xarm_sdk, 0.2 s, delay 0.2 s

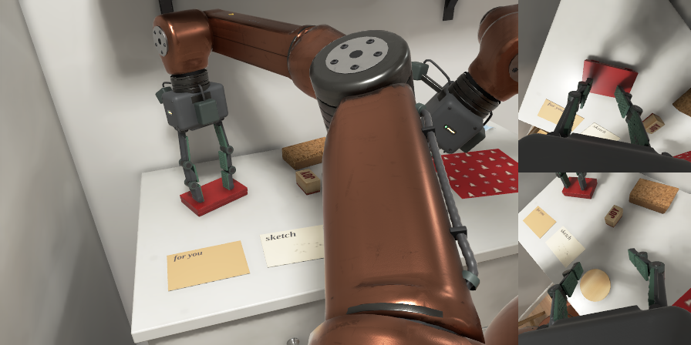R 604 10 925, 35 49 -80, 81 -58 0, 102. L 741 275 899, -10 -4 -99, 38 -93 0, 55. Camera 71 301 1282, 86 -15 -48, -22 -97 -8
right.set_servo_cartesian([603.6, 9.7, 924.9, 179.8, -36.9, 54.4])
right.set_gripper_position(628)
left.set_servo_cartesian([741.2, 275.0, 898.8, 179.9, 6.1, 22.2])
left.set_gripper_position(336)

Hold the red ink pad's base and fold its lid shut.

right.set_servo_cartesian([549.2, 4.8, 923.7, 179.7, -32.3, 53.9])
left.set_servo_cartesian([738.0, 283.7, 895.2, 180.1, 6.8, 12.9])
